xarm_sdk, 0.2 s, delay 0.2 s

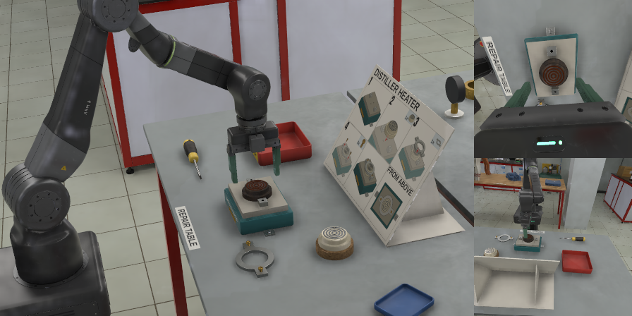R 560 69 115, 0 0 -100, 100 -1 0, 92. Base. Camera 162 -1527 1007, 19 87 -46, 96 -25 -7
arm.set_servo_cartesian([560.5, 69.1, 115.4, -179.8, 0.3, 89.2])
arm.set_gripper_position(712)
base.move(0.0, 0.0, 0.0)

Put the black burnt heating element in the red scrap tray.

arm.set_servo_cartesian([563.0, 76.4, 111.7, -179.9, -0.1, 89.2])
base.move(0.0, 0.1, 0.0)
